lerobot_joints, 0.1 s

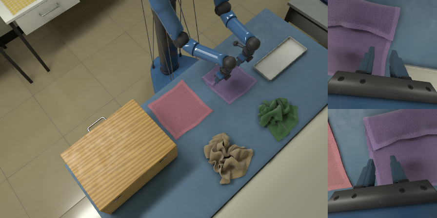R joints -15 22 76 3 -109 16, 508 -91 916, -20 0 -98, 1 100 0, 36. L joints -14 22 76 3 -109 15, 509 96 918, -20 0 -98, 0 100 0, 36. Torso joints 787. Base. Camera 1049 -875 2425, -37 23 -90, 65 76 -7
{"right_j1.pos": -14.7, "right_j2.pos": 22.0, "right_j3.pos": 75.6, "right_j4.pos": 3.2, "right_j5.pos": -109.0, "right_j6.pos": 15.8, "right_grip.pos": 38, "left_j1.pos": -14.1, "left_j2.pos": 22.0, "left_j3.pos": 75.9, "left_j4.pos": 3.2, "left_j5.pos": -109.3, "left_j6.pos": 14.7, "left_grip.pos": 38, "t1.pos": 787.1, "forward.pos": 0.0, "left.pos": 0.0, "turn_left.pos": 0.0}

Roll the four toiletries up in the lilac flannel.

{"right_j1.pos": -14.7, "right_j2.pos": 22.0, "right_j3.pos": 75.7, "right_j4.pos": 3.3, "right_j5.pos": -109.2, "right_j6.pos": 15.8, "right_grip.pos": 38, "left_j1.pos": -14.1, "left_j2.pos": 22.0, "left_j3.pos": 75.9, "left_j4.pos": 3.1, "left_j5.pos": -109.3, "left_j6.pos": 14.7, "left_grip.pos": 38, "t1.pos": 787.1, "forward.pos": 0.0, "left.pos": 0.2, "turn_left.pos": 0.0}
